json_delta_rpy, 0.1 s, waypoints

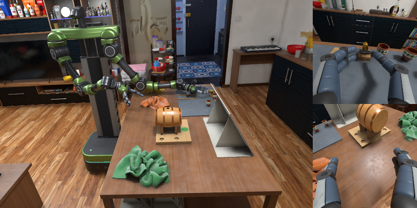R 478 448 962, 44 72 -53, 86 -52 0, 126, tips 0 -75 146, 12 74 147, -12 74 147. L 144 1004 860, -4 98 -21, 100 4 0, 40, tips 0 29 145, 12 -28 147, -12 -28 146. Base. Camera 1754 681 1552, -89 -6 -44, -4 100 -6

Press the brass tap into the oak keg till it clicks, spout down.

{"right": {"position": {"x": -0.1, "y": -0.2, "z": -0.8}, "rotation": {"roll": 0.2, "pitch": 0.0, "yaw": -0.3}, "thumb": {"thumb_x": 0.0, "thumb_y": 0.2, "thumb_z": 0.3}, "index": {"index_x": 0.0, "index_y": -0.1, "index_z": 0.1}, "middle": {"middle_x": 0.0, "middle_y": -0.1, "middle_z": 0.1}}, "left": {"position": {"x": -0.1, "y": 0.7, "z": -0.6}, "rotation": {"roll": -0.2, "pitch": -0.4, "yaw": -0.5}, "grip": 0.32, "thumb": {"thumb_x": 0.0, "thumb_y": 0.2, "thumb_z": 0.1}, "index": {"index_x": 0.0, "index_y": 0.1, "index_z": 0.2}, "middle": {"middle_x": 0.0, "middle_y": -0.3, "middle_z": 0.1}}, "base": {"forward": -0.5, "left": 0.3, "turn_left": -0.1}}
